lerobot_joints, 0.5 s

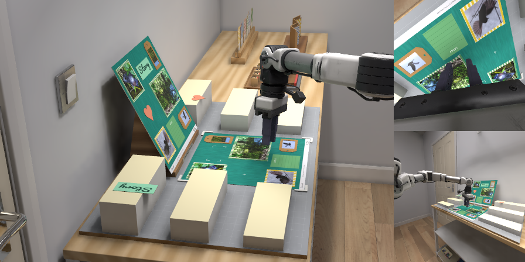R joints -35 102 97 100 87 87 -36, 756 -97 74, 7 15 -99, 47 87 17, 29. Torso joints 612. Base. Camera 870 1349 746, 5 -91 -41, -100 -4 -3
{"j1.pos": -34.8, "j2.pos": 102.4, "j3.pos": 97.4, "j4.pos": 100.0, "j5.pos": 86.5, "j6.pos": 86.7, "j7.pos": -36.0, "grip.pos": 26, "t1.pos": 611.9, "forward.pos": 0.0, "left.pos": 0.0, "turn_left.pos": 0.0}

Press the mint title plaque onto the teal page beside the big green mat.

{"j1.pos": -40.3, "j2.pos": 105.6, "j3.pos": 99.1, "j4.pos": 96.2, "j5.pos": 95.2, "j6.pos": 82.5, "j7.pos": -9.4, "grip.pos": 22, "t1.pos": 611.9, "forward.pos": 0.0, "left.pos": 0.0, "turn_left.pos": 0.0}
